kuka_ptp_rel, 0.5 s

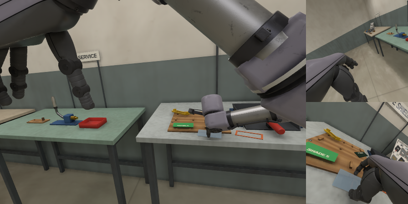R joints 15 -4 56 -53 -73 109, 496 -361 12, 12 -16 -98, 2 -99 16, 25, tips 15 19 124, 23 74 126, 5 44 75, -11 40 66, -27 38 59. L joints 24 -13 111 -25 -87 21, 574 244 331, 23 -8 -97, -87 -46 -17, 96, tips 15 12 123, 26 -105 124, 5 -106 125, -16 -106 122, -40 -102 103. Torso joints 619. Base. Camera 321 342 371, 55 -79 -26, -83 -55 -10

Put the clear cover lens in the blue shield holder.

R: PTP_REL {A1 0.26, A2 0.10, A3 -0.85, A4 -0.05, A5 0.38, A6 0.47}
R: GRIP(19.3)
R: SET_thumb({thumb_x -0.2, thumb_y 4.9, thumb_z -0.1})
R: SET_index({index_x 0.0, index_y -4.3, index_z -0.2})
